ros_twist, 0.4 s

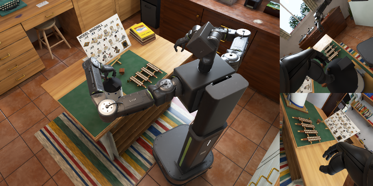R 500 -200 163, 0 0 -100, 65 76 0, 23, tips 12 21 105, 20 57 106, 5 58 106, -8 34 55, -18 33 49. L 392 396 273, 0 0 -100, -33 94 0, 36, tips 12 -15 105, 20 -64 106, 6 -64 105, -9 -35 54, -19 -33 48. Base. Camera -466 580 1226, 55 -24 -80, -45 -89 -3

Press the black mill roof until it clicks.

right_twist: {linear: {x: -0.002, y: 0.000, z: 0.001}, angular: {x: 0.00, y: 0.00, z: 0.00}}
right_gripper: {position: 0.023}
right_thumb: {thumb_x: 0.000, thumb_y: 0.000, thumb_z: 0.000}
right_index: {index_x: 0.000, index_y: 0.000, index_z: 0.000}
right_middle: {middle_x: 0.000, middle_y: 0.000, middle_z: 0.000}
right_ring: {ring_x: 0.000, ring_y: 0.000, ring_z: 0.000}
right_little: {little_x: 0.000, little_y: 0.000, little_z: 0.000}
left_twist: {linear: {x: 0.000, y: -0.002, z: -0.047}, angular: {x: 0.00, y: 0.00, z: 0.00}}
left_gripper: {position: 0.037}
left_thumb: {thumb_x: 0.000, thumb_y: 0.000, thumb_z: 0.000}
left_index: {index_x: 0.000, index_y: 0.000, index_z: 0.000}
left_middle: {middle_x: 0.000, middle_y: 0.000, middle_z: 0.000}
left_ring: {ring_x: 0.000, ring_y: 0.003, ring_z: 0.003}
left_little: {little_x: 0.001, little_y: 0.001, little_z: 0.005}
cmd_vel: {linear: {x: 0.000, y: 0.000}, angular: {z: 0.000}}
